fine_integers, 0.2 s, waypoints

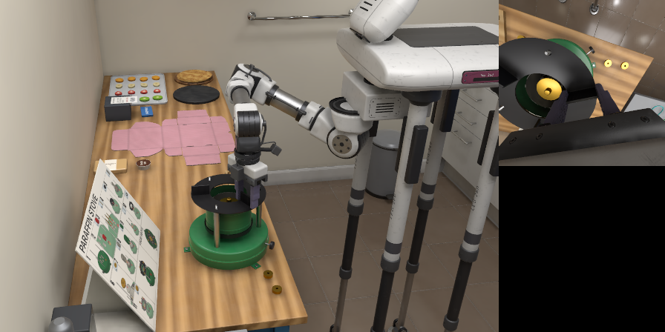R 580 175 984, 0 0 -100, -50 86 0, 50. Base. Camera 802 1393 1768, -16 -86 -48, -98 18 1
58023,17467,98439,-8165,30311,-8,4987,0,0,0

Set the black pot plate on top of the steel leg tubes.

57988,17379,97839,-8160,30290,-130,3974,2,7,0
